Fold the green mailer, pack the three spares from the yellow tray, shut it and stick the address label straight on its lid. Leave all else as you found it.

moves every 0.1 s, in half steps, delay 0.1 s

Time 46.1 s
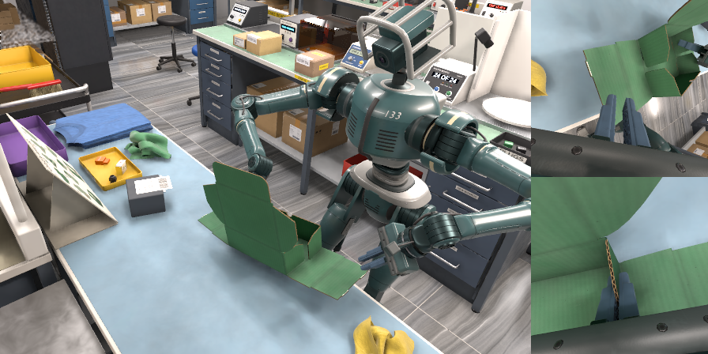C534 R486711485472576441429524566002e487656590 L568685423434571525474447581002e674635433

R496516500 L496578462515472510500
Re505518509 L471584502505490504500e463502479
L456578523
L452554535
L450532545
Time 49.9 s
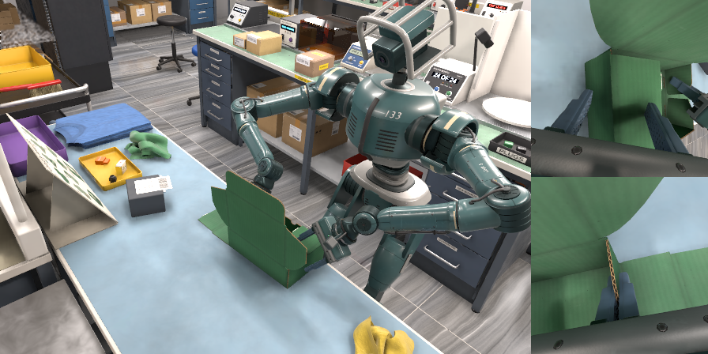C534 R487711484458578454427501568002e487655580 L530701452435575509455452576063e631631424

L490520503477482476488
L496524500477482476500e435486511
L499524497477484476500
L501526496478484474497
L505524493480484475492
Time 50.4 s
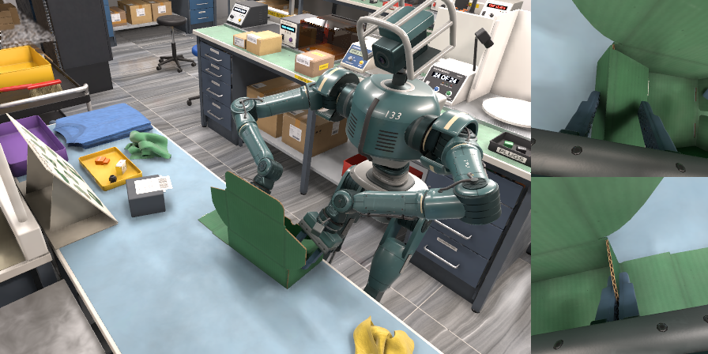C534 R487711484458579454427501568002e487655580 L529706452453587483436480574048e615629427

L507524492480484475500
L507522492478484474500
L511518489478482474500
L511514487479484477460
L511510489487490484460e467492519
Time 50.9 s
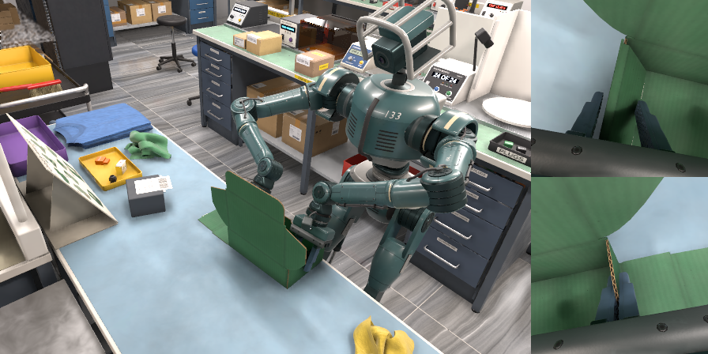C534 R487711484458578454427501568002e487655580 L532710451476589460424509565035e599628434

L508504490494496493465
L508504490
L506506490
L506508490
L506506491
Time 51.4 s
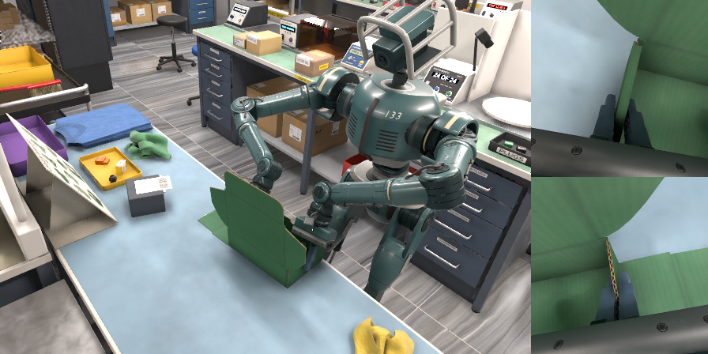C534 R487712485459579454427501568002e487655580 L533710449475588460424508565012e601626433

hold
hold
hold
L503516493497494492508
L503524493499496493500
L503530493500498496508
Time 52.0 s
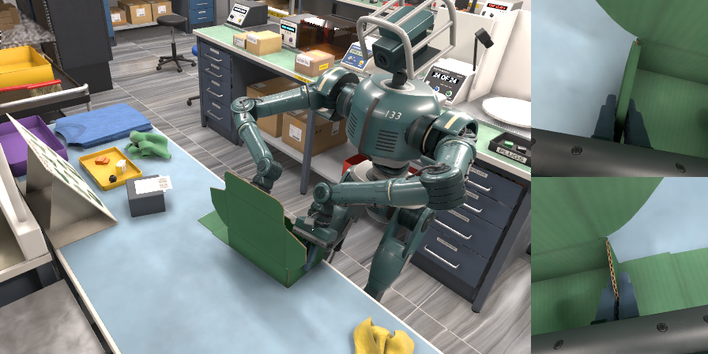C534 R487712484459579454426501568002e487655580 L533710449476588460424509565013e601627433

L502538494
L502538494499498497508
L502532494
L502526494
L502528494497498497510
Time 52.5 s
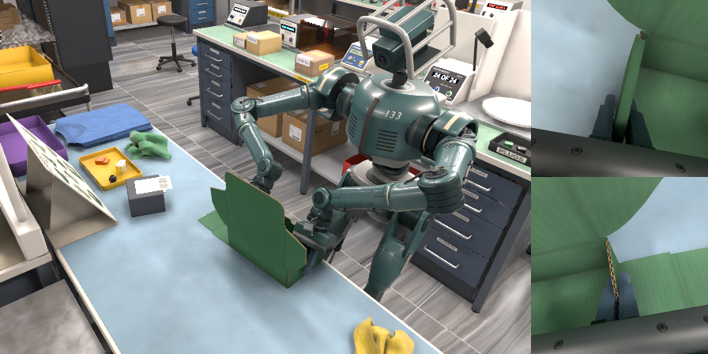C534 R487712484459579454426501568002e487655580 L533714449475589461425508565014e601629433

L502528494497498497508
hold
L499526493
L499528493
L497530492
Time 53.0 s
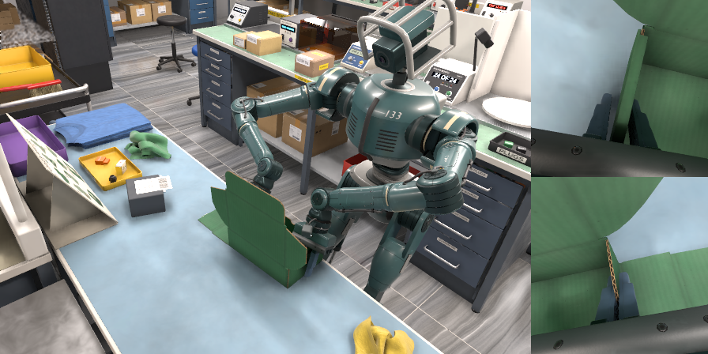C534 R487711485458578454427501568002e487655580 L534715449478590462425509565022e600630433

L497532492
L497532492
hold
hold
L497512497499502513500
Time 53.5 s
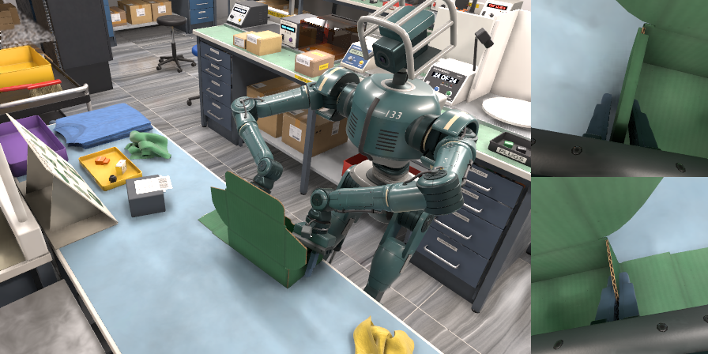C534 R487711485459579454427501568002e487655580 L534715450479591463425509565022e600630433

R496514499492500510528 L496496500505506519478
L496492500502506518500
hold
hold
hold
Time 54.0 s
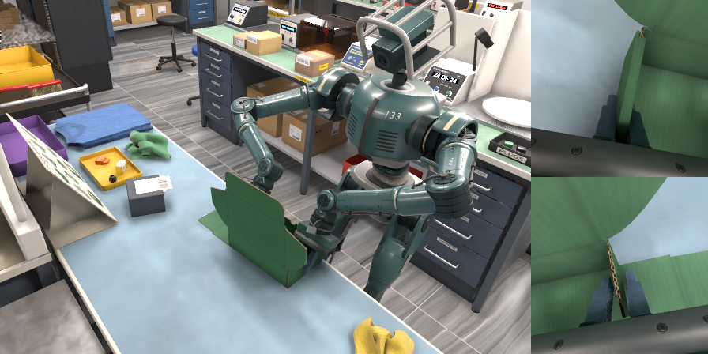C534 R487711484457577453426501568027e487655580 L533714450470590467426500568009e605630430

hold
hold
R501518503
R506510502
R517472516
R528424533495502502500
